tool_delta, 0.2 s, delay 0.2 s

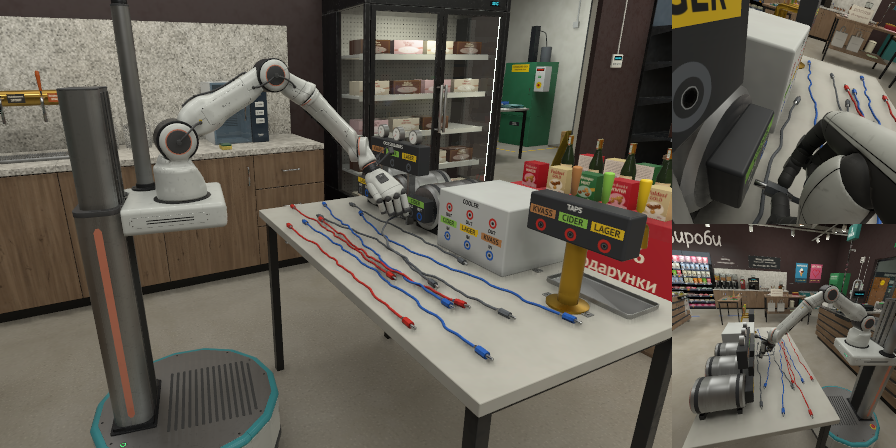R 231 500 1567, 32 94 13, 37 1 -93, 2, tips 25 47 156, 27 76 158, 9 64 88, -15 61 80, -31 60 72. Base. Camera 1362, 0 32 95, 100 1 0

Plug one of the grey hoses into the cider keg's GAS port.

R503499500501503497498t505532481i507470478m500500500r500500499l501500500
